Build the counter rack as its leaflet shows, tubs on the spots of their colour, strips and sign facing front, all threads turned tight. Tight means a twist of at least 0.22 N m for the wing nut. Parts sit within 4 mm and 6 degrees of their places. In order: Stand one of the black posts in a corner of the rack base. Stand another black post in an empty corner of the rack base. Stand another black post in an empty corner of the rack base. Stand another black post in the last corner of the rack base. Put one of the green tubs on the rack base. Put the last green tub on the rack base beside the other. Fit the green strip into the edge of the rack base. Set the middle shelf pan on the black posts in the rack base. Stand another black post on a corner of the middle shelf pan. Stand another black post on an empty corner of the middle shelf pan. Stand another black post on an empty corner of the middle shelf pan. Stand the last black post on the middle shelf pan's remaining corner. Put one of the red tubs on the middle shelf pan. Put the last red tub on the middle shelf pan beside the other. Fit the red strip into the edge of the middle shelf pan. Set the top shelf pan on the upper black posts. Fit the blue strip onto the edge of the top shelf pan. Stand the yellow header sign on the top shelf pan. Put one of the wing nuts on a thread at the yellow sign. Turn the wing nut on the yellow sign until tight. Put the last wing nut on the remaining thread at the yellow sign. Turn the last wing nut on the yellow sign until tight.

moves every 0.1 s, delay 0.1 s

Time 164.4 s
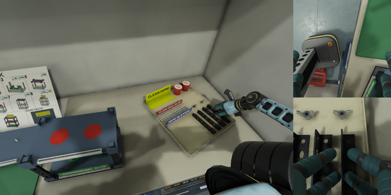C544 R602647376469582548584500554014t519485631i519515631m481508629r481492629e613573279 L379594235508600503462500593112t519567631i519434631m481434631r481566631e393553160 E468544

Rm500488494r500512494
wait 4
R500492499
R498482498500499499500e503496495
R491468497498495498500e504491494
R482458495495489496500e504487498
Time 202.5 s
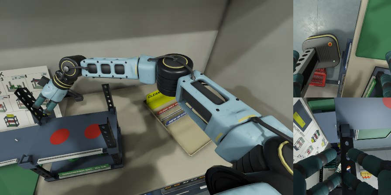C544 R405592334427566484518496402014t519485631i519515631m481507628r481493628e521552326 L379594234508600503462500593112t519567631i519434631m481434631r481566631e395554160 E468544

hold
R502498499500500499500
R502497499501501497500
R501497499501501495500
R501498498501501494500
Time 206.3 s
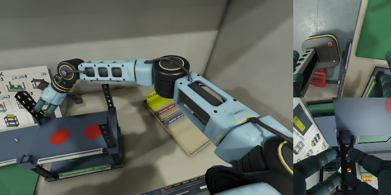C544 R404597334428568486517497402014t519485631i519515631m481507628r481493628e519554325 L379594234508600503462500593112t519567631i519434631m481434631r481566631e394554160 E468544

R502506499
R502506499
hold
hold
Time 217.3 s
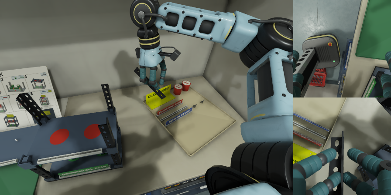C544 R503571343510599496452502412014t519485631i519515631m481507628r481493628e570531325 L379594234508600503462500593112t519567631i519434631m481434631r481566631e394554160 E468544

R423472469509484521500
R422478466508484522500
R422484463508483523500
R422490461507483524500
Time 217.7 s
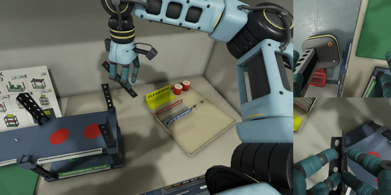C544 R482564335492600505465502406014t519485631i519515631m481507628r481493628e563526325 L379594234508600503462500593112t519567631i519434631m481434631r481566631e394554160 E468544

R423496459506483524500
R425502457504483524500e467501503
R426508456503483524500e466504503
R428514454502483524500e466508503
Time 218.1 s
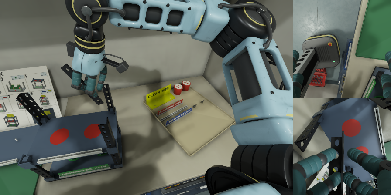C544 R458563324469595508482502402014t519485631i519515631m481507628r481493628e552525326 L379594235508600503462500593112t519567631i519434631m481434631r481566631e394554160 E468544

R430519453502483524500
R433526452501484523500
R436532451500484523500
R439537450499485522500
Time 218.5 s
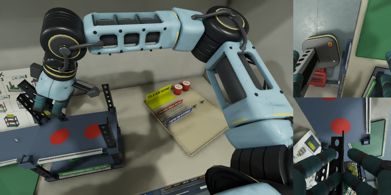C544 R436570310447585503498503400014t519485631i519515631m481507628r481493628e541527327 L379594235508600503462500593112t519567631i519434631m481434631r481566631e394554160 E468544

R442540450498485521500
R449541455498487519500
R458541461498489516500
R472537472498492512500e477526497
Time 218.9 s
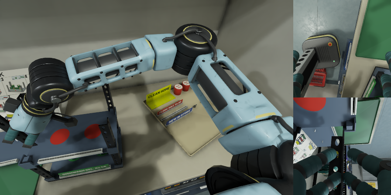C544 R418581296432573493513503401014t519485631i519515631m481507628r481493628e529535327 L379594235508600503462500593112t519567631i519434631m481434631r481566631e394554160 E468544

R485531483e486519498
R494520491
R499511496
hold
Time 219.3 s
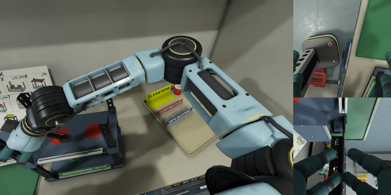C544 R412590291427567488518502402014t519485631i519515631m481507628r481493628e523542326 L379594235508600503462500593112t519567631i519434631m481434631r481566631e394554160 E468544

hold
hold
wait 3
R503499500
hold
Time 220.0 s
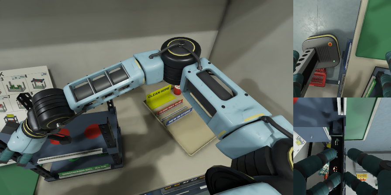C544 R412591290427567488518502402014t519485631i519515631m481507628r481493628e523542326 L379594235508600503462500593112t519567631i519434631m481434631r481566631e394554160 E468544

hold
hold
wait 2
R501501499501502501500
R501503499502503501500
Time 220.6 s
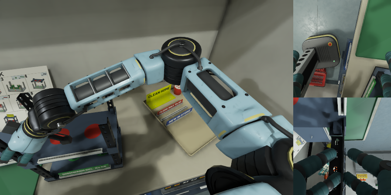C544 R412591291427567488518502402014t519485631i519515631m481507628r481493628e523542326 L379594235508600503462500593112t519567631i519434631m481434631r481566631e394554160 E468544

R501505499
R502506499
R502507500
R502507500
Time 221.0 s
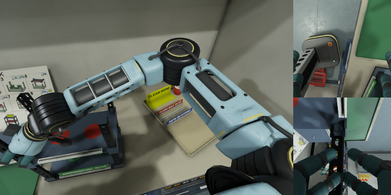C544 R412592291426567491515504401014t519485631i519515631m481507628r481493628e522543326 L379594235508600503462500593112t519567631i519434631m481434631r481566631e394554160 E468544

R502508500
R502507500
R502507499500500500500
R502507499
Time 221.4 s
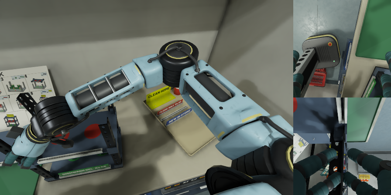C544 R412595291426567491515504401014t519485631i519515631m481507628r481493628e522544326 L379594235508600503462500593112t519567631i519434631m481434631r481566631e394554160 E468544

R502507499
R502505500
R501503500
hold
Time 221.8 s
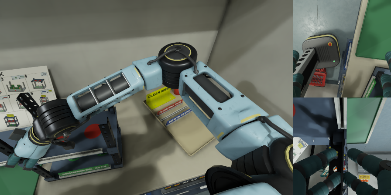C544 R412597291426567491515504401014t519485631i519515631m481507628r481493628e522546326 L379594235508600503462500593112t519567631i519434631m481434631r481566631e394554160 E468544

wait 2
Rm500494497r500506497
Rm500501500r500501500
Rt500498500i500502500m500502500r500498500
Rt500495500i500505500m500504500r500496500
Rt500489500i500511500m500513501r500486501
Rt500480500i500521500m500527502r500472502
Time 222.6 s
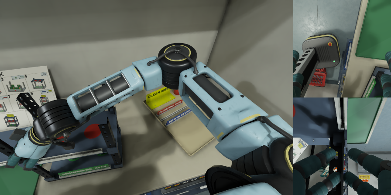C544 R412597291426567491515504401018t519483631i519517631m481509628r481491629e522546326 L379594235508600503462500593112t519567631i519434631m481434631r481566631e394554160 E468544

Ri500517500m500524502r500476502
Ri500512500
Rr500493500
hold
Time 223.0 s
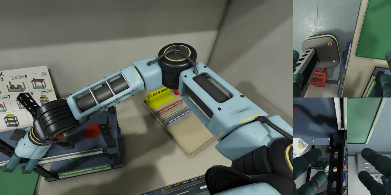C544 R412597291426567491515504401055t519464631i519535631m481533631r481467631e522546326 L379594235508600503462500593112t519567631i519434631m481434631r481566631e394554160 E468544

Rm500502501r500498500
hold
R505497500
R510492501
R517481502
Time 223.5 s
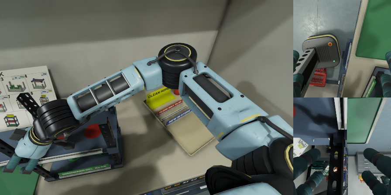C544 R412597291426567491515504401058t519463631i519537631m481537631r481464631e522546326 L379594235508600503462500593112t519567631i519434631m481434631r481566631e394554160 E468544

R525467504e524478506
R530452506500499499500
R533438509500499498500
R537435517501496495500
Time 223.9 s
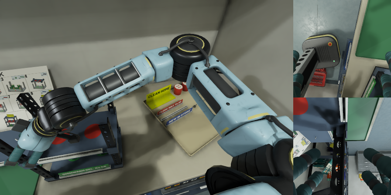C544 R419588292426567491515504401058t519463631i519537631m481537631r481464631e528541328 L379594235508600503462500593112t519567631i519434631m481434631r481566631e394554160 E468544

R545442530502491490500
R552453543503486486500
R558465552504483482500
R561474557505481481500
